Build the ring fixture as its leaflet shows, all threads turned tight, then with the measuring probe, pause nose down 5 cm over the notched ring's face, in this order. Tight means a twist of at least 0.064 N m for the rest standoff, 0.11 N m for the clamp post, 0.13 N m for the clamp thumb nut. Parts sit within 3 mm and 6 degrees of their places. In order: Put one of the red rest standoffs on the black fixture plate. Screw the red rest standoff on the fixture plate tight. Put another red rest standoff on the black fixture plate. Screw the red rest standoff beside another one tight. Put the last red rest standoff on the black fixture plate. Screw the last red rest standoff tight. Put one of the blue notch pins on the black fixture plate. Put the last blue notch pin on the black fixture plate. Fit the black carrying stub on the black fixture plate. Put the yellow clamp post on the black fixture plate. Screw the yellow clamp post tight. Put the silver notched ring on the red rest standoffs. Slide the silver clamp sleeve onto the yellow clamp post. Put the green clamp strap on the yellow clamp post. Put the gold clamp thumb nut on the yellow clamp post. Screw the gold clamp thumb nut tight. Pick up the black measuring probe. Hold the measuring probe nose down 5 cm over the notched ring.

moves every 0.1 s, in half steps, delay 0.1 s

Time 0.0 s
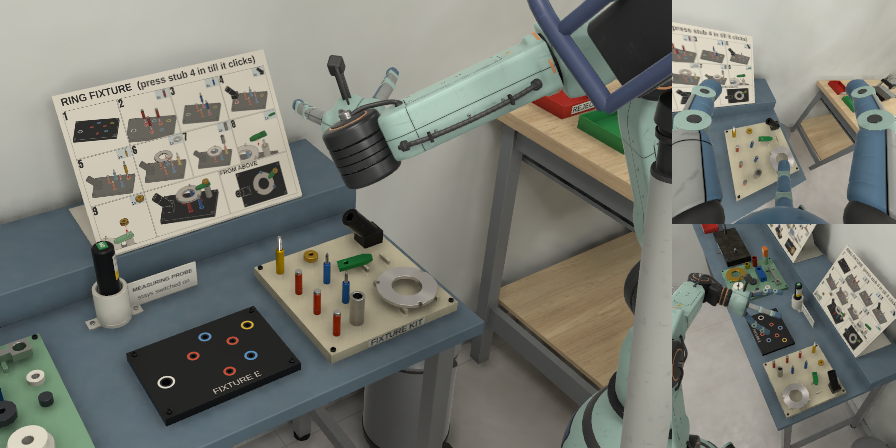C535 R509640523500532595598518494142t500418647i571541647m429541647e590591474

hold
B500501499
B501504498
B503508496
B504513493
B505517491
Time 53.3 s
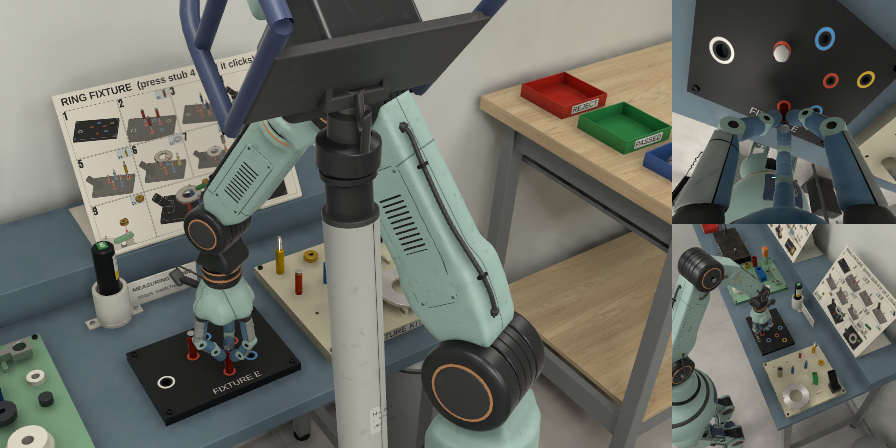C535 R461733498501600500595499532007t500489645i510506646m490506646e507602469

R500498500500588500500
R500498500500570500500
R500500500500540500500
hold
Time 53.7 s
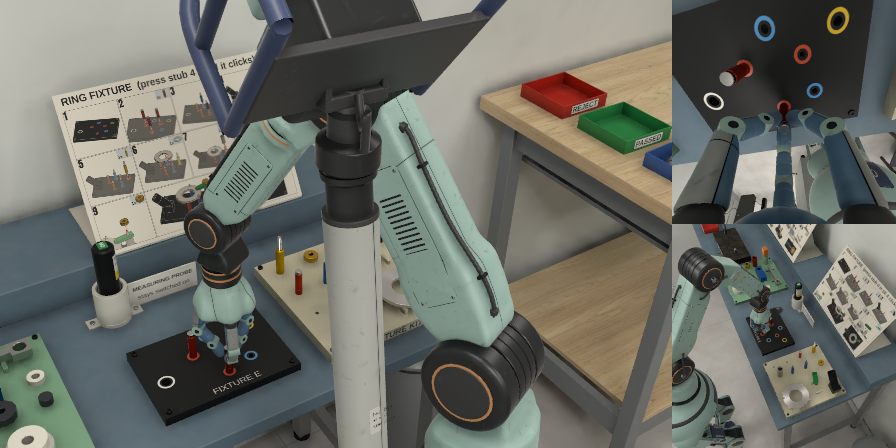C535 R461733498500600500596500473007t500489645i510506646m490506646e507602470

hold
R500498500500494500500t500510495i486493491m513490491
R500498500500484500500t500503498i495497497m505497497
R500500500500464500500t500499500i501500500m499501500
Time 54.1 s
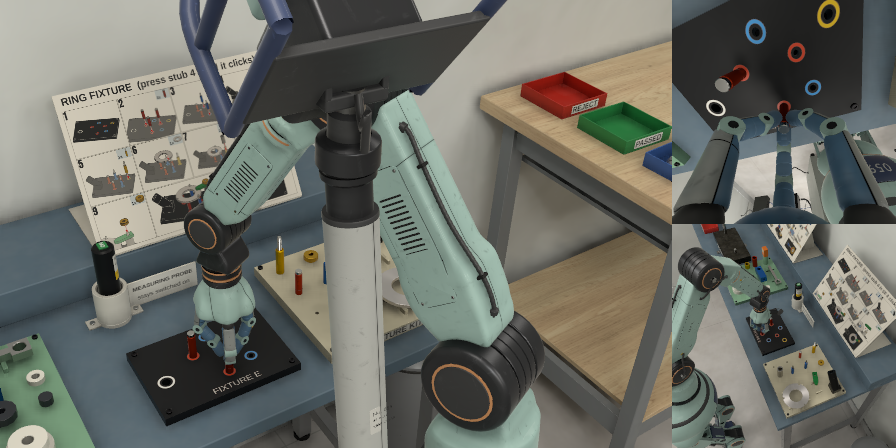C535 R461733498500600500596500474007t500488645i510506646m489506646e507602470

R500500500500442500500t500497500i503501500m498502500
R500500500500416500500t500496500i504502500m497502500
R500500500500394500500
R500500500500386500500
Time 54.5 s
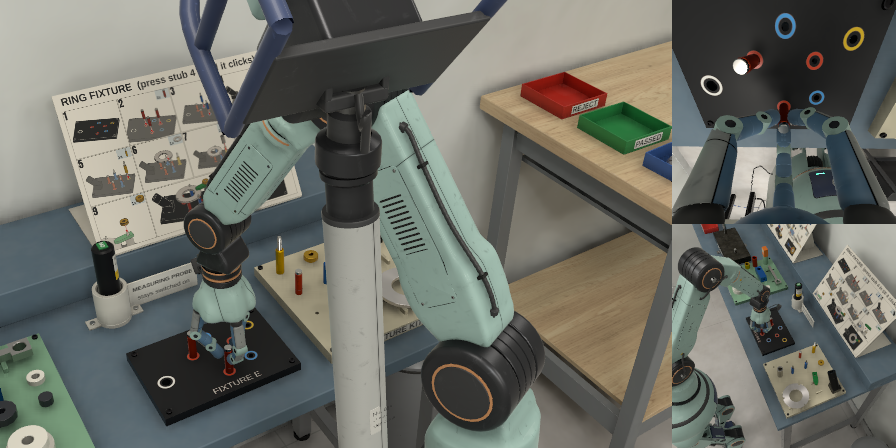C535 R461733498501600500597499525015t500485646i513508646m486508646e507602469

R500500500500386500500t500498500i502501500m498501500
R500500500500386500500t500498501
R500500500500386500500t500498501i502501501
R502500500500386500500m499501501
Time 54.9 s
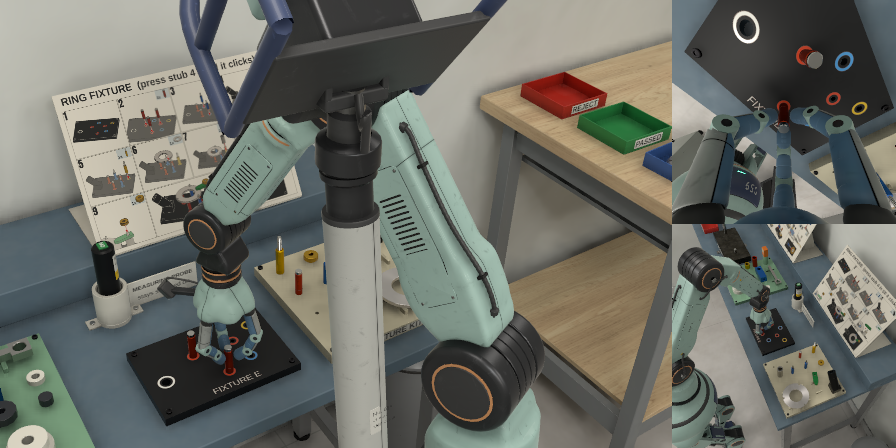C535 R461733498500600500543499590019t500482646i515509646m485509646e507602469

R502500500500386500500
R500500500500386500500t500499500
R500500500500384500500
R500500500500384500500
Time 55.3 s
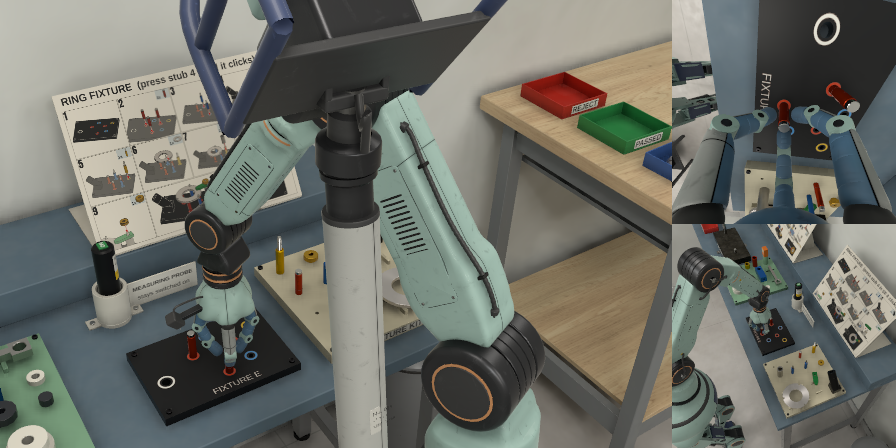C535 R461733498500600501459499591022t500481646i516509647m484509647e507602469

R500500500500386498500
R500500500500386498500
R498500500498386500500
R500500500498384500500
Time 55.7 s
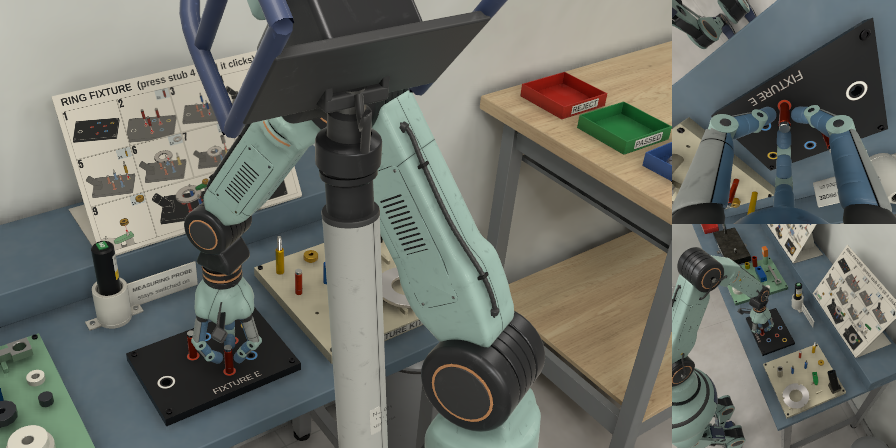C535 R461733498500600500404500527022t500481646i516509647m484509647e507602469

R500500500500386500500
R500500500500384500500
R500500500500384500500
R500500500500386500500
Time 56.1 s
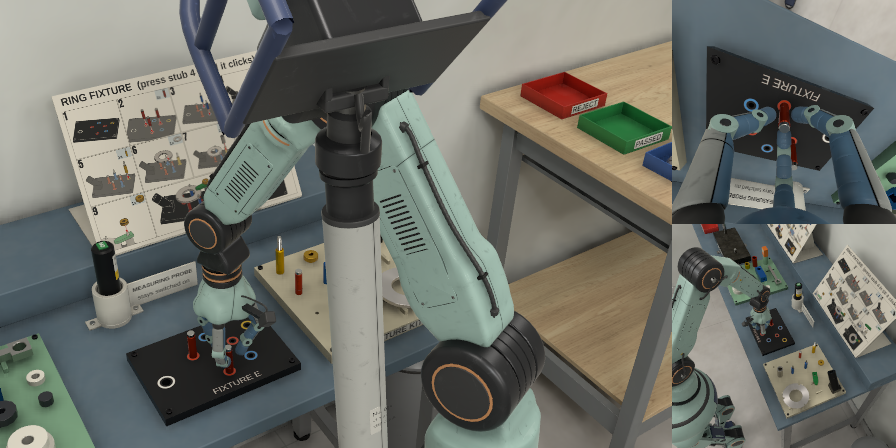C535 R461733498500600500417500444022t500481646i516509647m484510647e507602470

R500500500500390500500
R500500500500406500500
R500500500500430500500
R500500500500460500500
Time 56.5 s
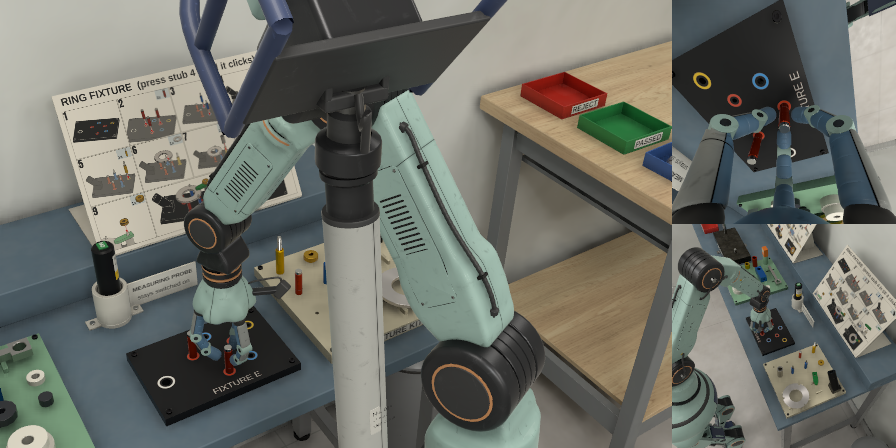C535 R461733498501600500478500402022t500481646i516509647m484509647e507602470

hold
hold
hold
R500500500502506500500t500505500i495497500m505497500
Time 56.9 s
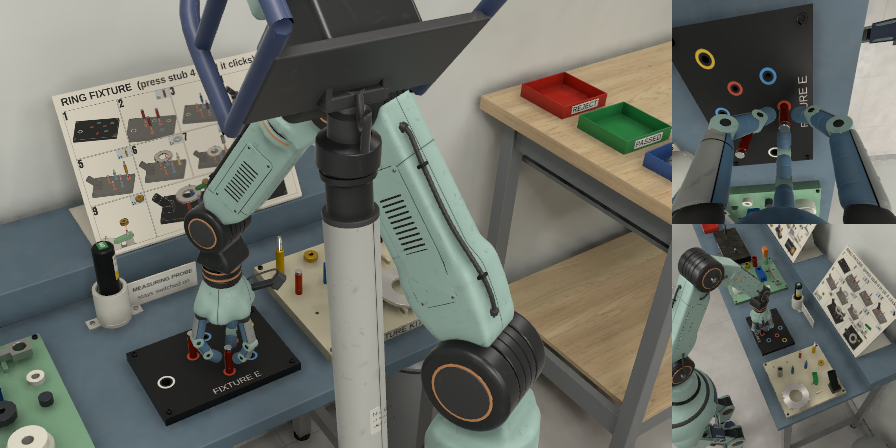C535 R461733498501600500490500401022t500481646i516509647m484509647e507602470

R500500500500510500500
R500500500500510500500t500505500i495497499m505497499
R500500500500510500500t500505500i495497499m506497499
R500500500500512500500t500505500i495497499m501499499
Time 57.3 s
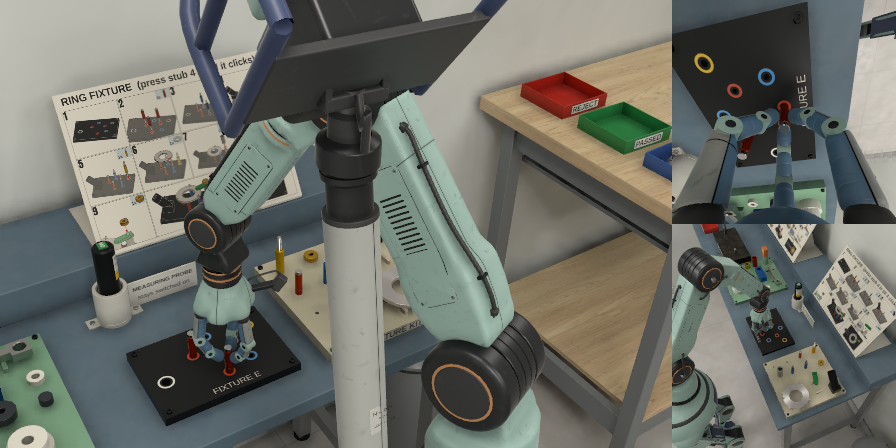C535 R461733498501600500483500401012t500486646i512507647m488507647e507602469

R500500500500514500500t500503500i499500500
R500500500500524500500t500505497i492496495m508495495
R500500500500538500500t500509494i486492491m515491491
R500500500500560500500t500510494i485492491m516491491
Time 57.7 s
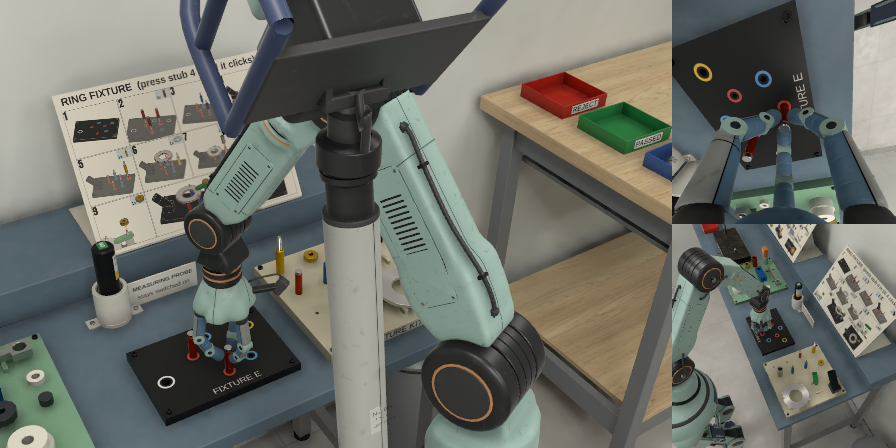C535 R461733498501600500468500405009t500488647i511506647m489507646e507602469

R500500500500582500500
R500498500500596500500t500511494i484492490m515491491
R500498500500602500500t500512493i482491489m516490490
R500500500500604500500t500514492i481490487m518489488
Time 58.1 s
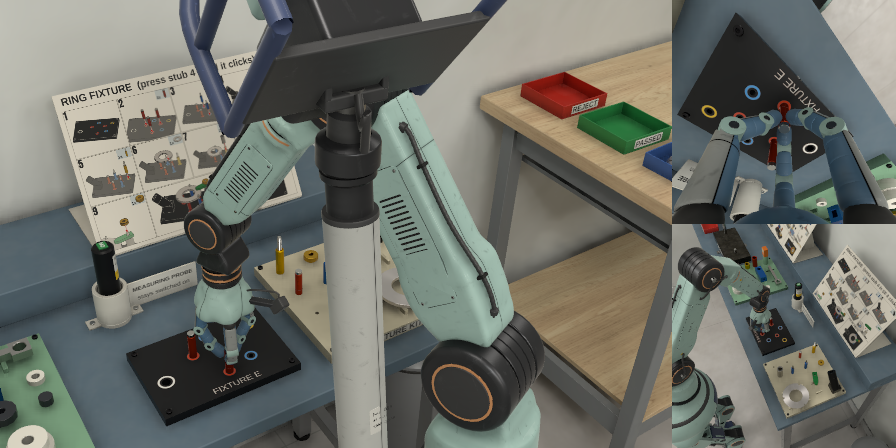C535 R461733498501600500418500443007t500488646i511505646m490506646e507602469

R500498500500606500500i480490486m519489487
R500498500500606500500i480490487
R500498500500604500500
R500498500500606500500
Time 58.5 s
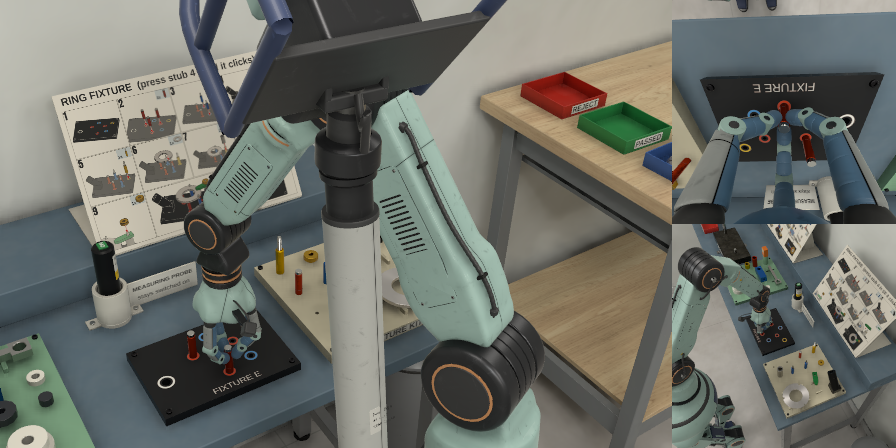C535 R461733498501600500402501520007t500489646i510505646m490506646e507602470

R500498500500606500500
R500498500500606500500
R500498500500606500500
R500498500502606500500
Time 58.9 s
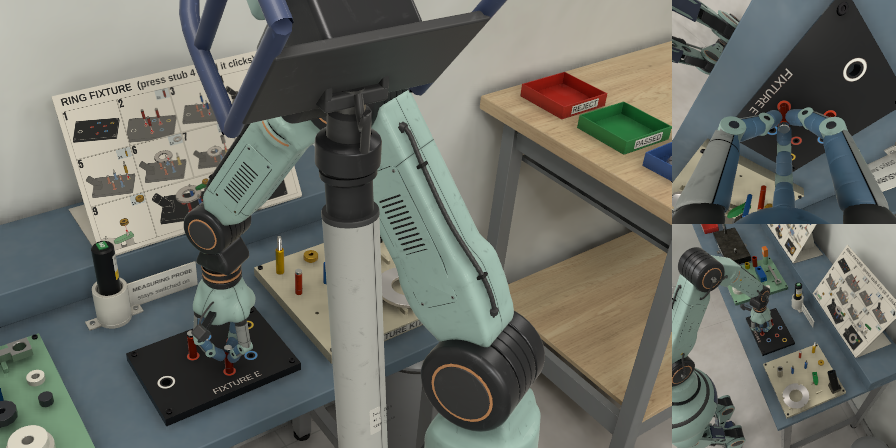C535 R461733498501600500446500584007t500489646i510505646m490506646e507602470

R500498500502606500500
R500498500500606500500
R500498502500606500500
R500498502500606500500
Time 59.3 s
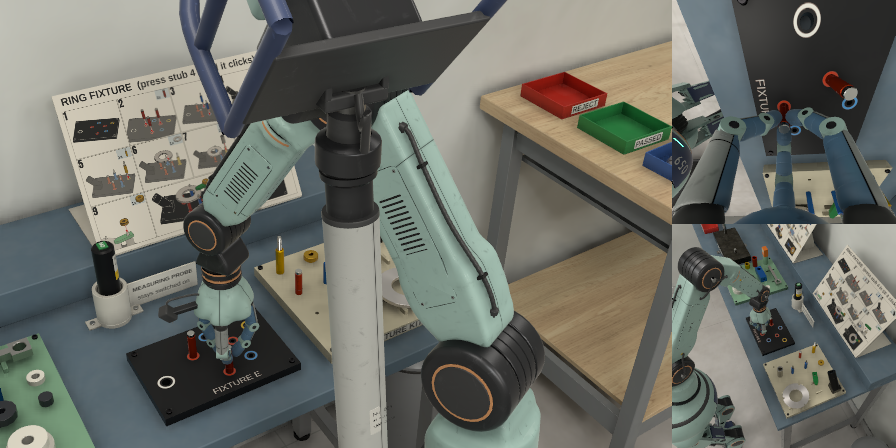C535 R461733498501600500523500597007t500489646i510505646m490506646e507603470

R500498500500606502500
R500498500500606500500
R500498500500606500500
R500498500502606500500
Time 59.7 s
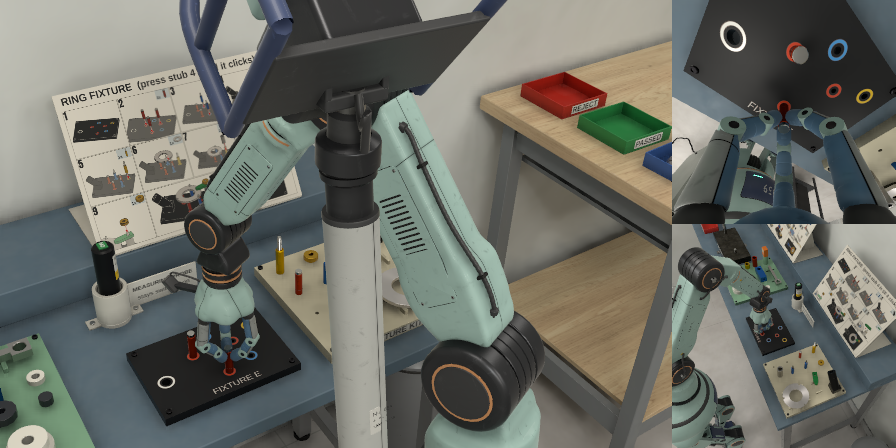C535 R461733498501600500586500551007t500489646i510505646m490506646e507602470

R500498500502604500500
R500498500500590500500i480491487m519489488
R500498500500568500500
R500498500500538500500
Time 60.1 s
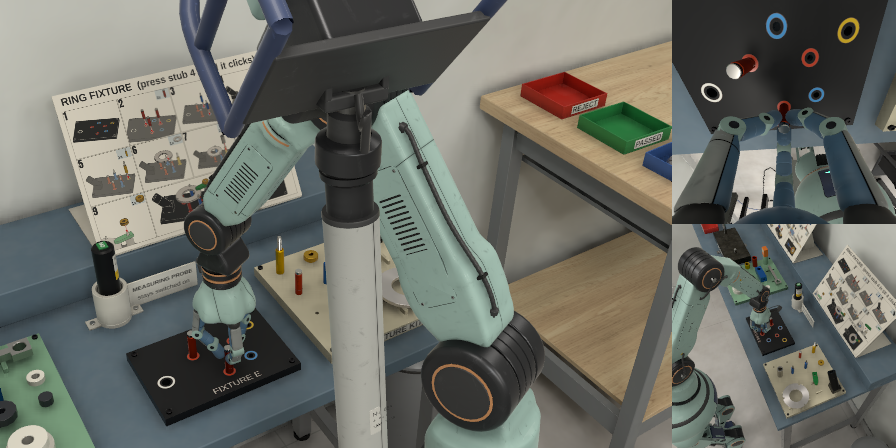C535 R461733498500600500598500482007t500489646i510505646m490506646e507602469

R500498500500512500500
hold
hold
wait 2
R500496500
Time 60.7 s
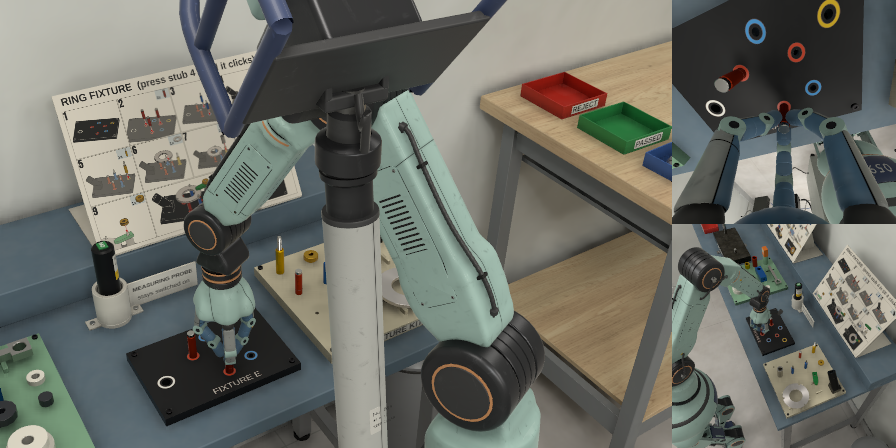C535 R461733498500600500596500471007t500489646i510505646m490506646e507602470

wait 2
R500496500500496500500t500507496i489495494m510494494
R500496500500486500500t500499500i499500500m501500500
R500498500500464500500t500498500i502501500m498501500
R500498500500442500500t500496500i504502500m497502500
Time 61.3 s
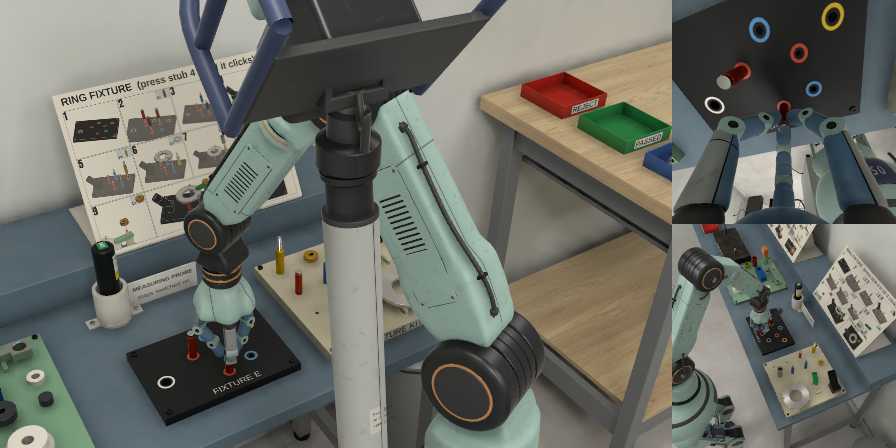C535 R461733498500600500599500484011t500487646i511507647m488506647e507602469

R500498500500416500500t500495500i505502499m496503499
R502500500500396500500t500495501i505503500m496503500
R502502500500386500500i503502500
R500500500500386500500
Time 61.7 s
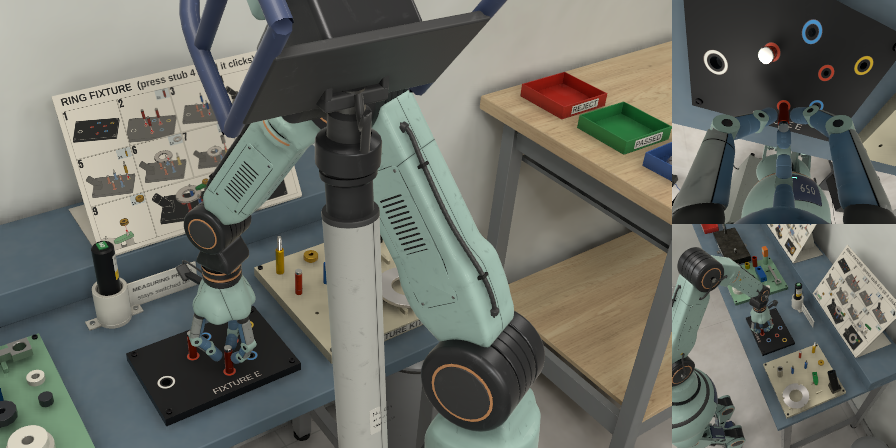C535 R461733498500600500583499555021t500481647i516509646m484509646e507602469

R500500500500386500500
R500500500500386500500
R500500500500384500500
R500500500500386500500
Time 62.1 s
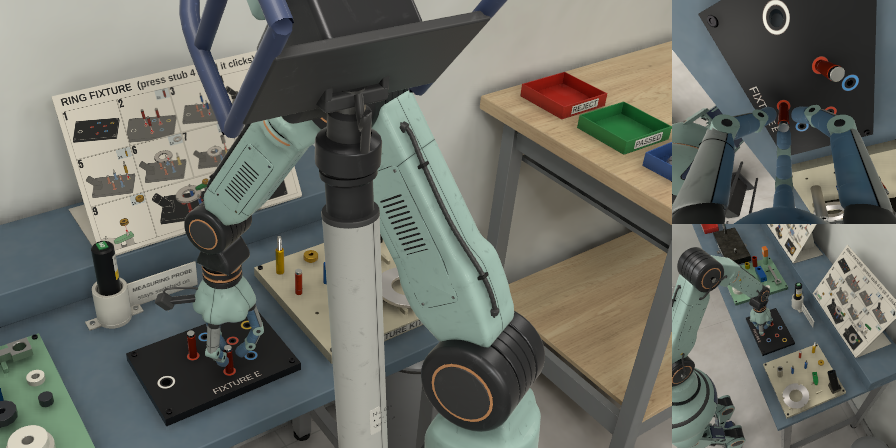C535 R461733498500600501512499599022t500481647i517509646m483509647e507602469

R500500500500386500500
R500500500500384498500
R500500500500384498500
R500500500498386500500
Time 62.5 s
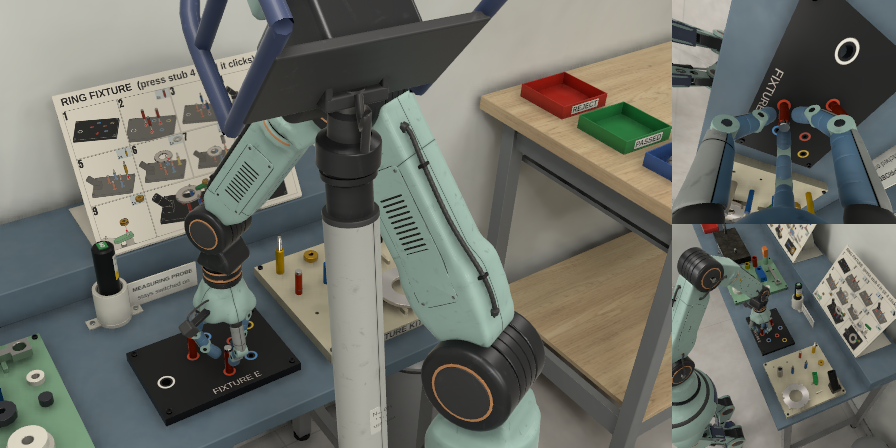C535 R461733498500600501432500573022t500481647i517509646m483509647e507602469

R500500500498386500500
R500500500500384500500
R500500500500384500500
R500500500500386500500
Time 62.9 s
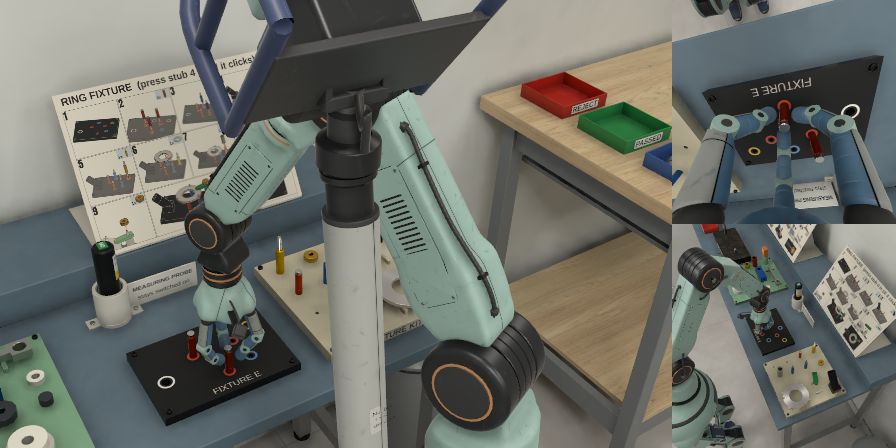C535 R461733498500600500400500495022t500481647i517509646m483509647e507602469

R500500500500386500500
R500500500500386500500
R500500500500384500500
R500500500500388500500
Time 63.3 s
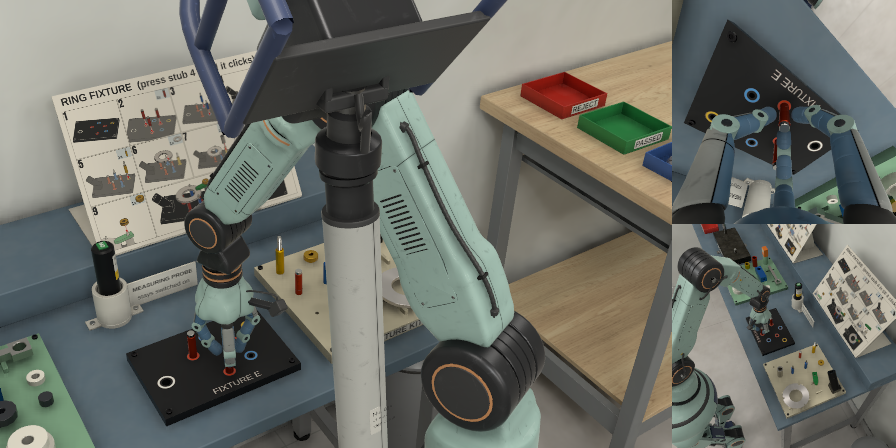C535 R461733498500600500440500420022t500481647i517509646m483509647e507602469

R500500500500406500500
R500500500500430500500
R500500500502462500500
R500500500502486500500
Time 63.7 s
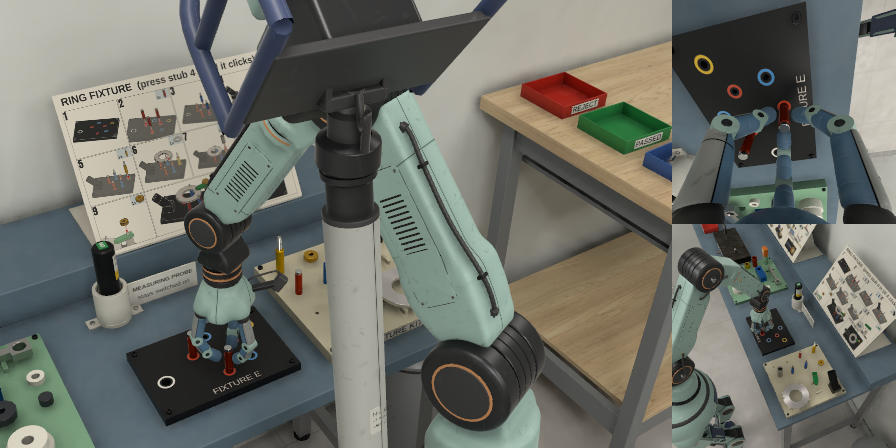C535 R461733498500600500489500401022t500481647i517509646m483509647e507602469

hold
hold
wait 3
R500502500
hold
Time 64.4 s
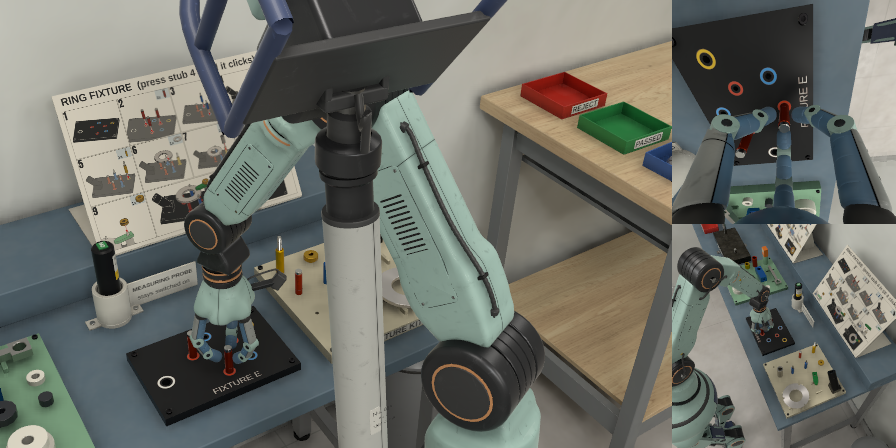C535 R461733498500600501490501401022t500481647i517509646m483509647e507602469

hold
hold
R500500500500504500500t500506500i496498500m504498500
R500500500500510500500
R500500500500512500500t500506499m504498500
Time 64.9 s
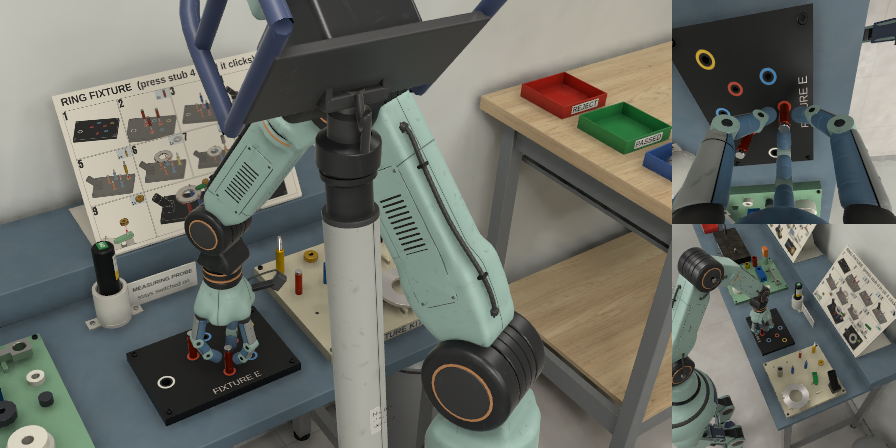C535 R461733498500600501488501401018t500484647i515509646m485509647e507602469

R500500500500510500500t500506500i496498500m504497500
R500500500500510500500t500505500i496498500m504497500
R500500500500514500500t500500499i496498500m505497500
R500500498498524500500t500506497i494497497m507496497
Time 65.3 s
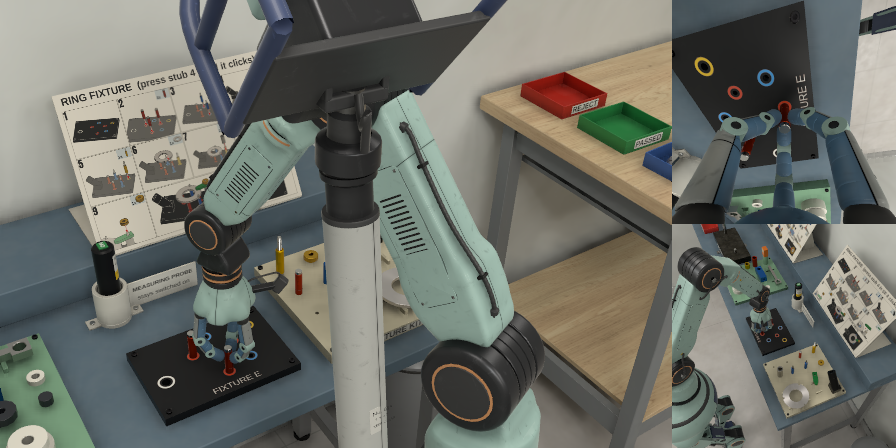C535 R461733498500600501479501402010t500488648i512507647m488507647e507602469

R500500498498538500500t500516491i483490488m518489487
R500500500500562500500t500526485i473485478m528484477
R500500500500584500500t500527482i470484475m530482473
R500500500500598500500
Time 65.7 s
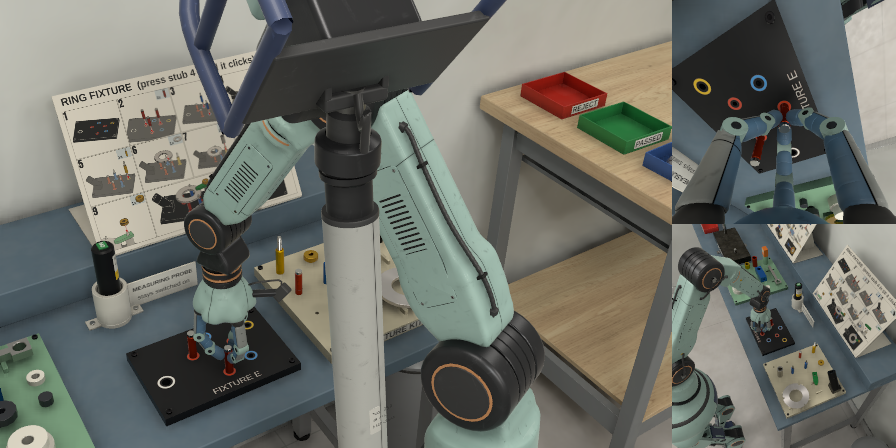C535 R461733498500600500445500417006t500490646i510505646m490506646e507602470

R500498500500606500500i471484476
R500498500500610500500m529481475
R498498500500612500500
R498498500500612500500
